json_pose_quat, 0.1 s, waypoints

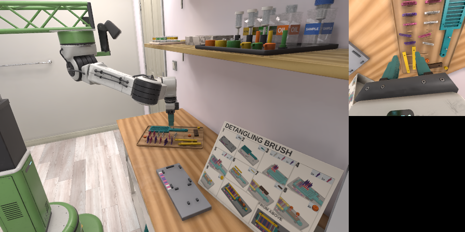R 733 -7 150, 0 0 -100, 38 93 -1, 44. Base. Camera 412 -997 620, 30 87 -38, 94 -34 -4
{"arm": {"position": [0.733, -0.007, 0.150], "rotation": [0.001, -0.192, -0.981, 0.002], "gripper": 0.044}, "base": [0.000, 0.000, 0.000]}

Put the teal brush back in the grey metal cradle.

{"arm": {"position": [0.761, 0.060, 0.120], "rotation": [-0.001, -0.188, -0.982, 0.001]}, "base": [0.000, 0.001, 0.000]}
